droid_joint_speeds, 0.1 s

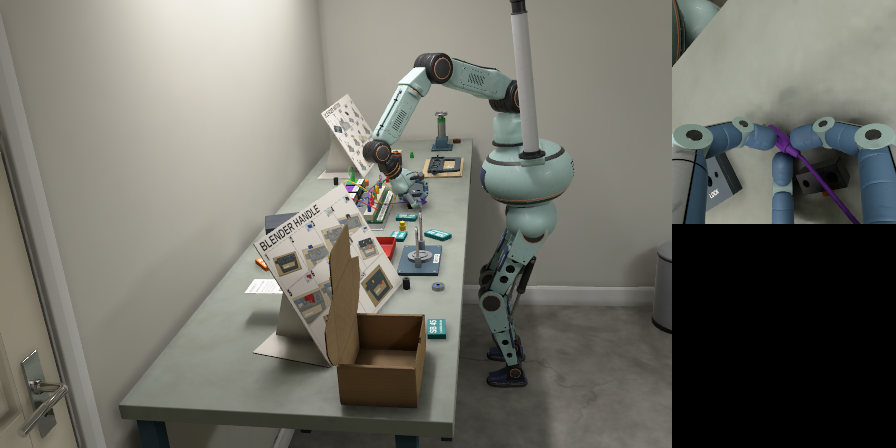R joints -44 57 77 4 77 11, 291 345 867, -50 -31 -81, 68 43 -59, 15, tips 0 -16 132, 13 7 132, -14 7 132. Torso joints 306. Base. Camera 50 2565 1629, 22 -91 -34, -97 -21 -9

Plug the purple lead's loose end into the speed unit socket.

[0.00, 0.00, 0.00, 0.00, 0.00, 0.00, 0.92, 0.000, 0.000, 0.000, -0.010, -0.006, 0.000, 0.010, -0.005, -0.001, 0.000, 0.000, 0.000, 0.00]
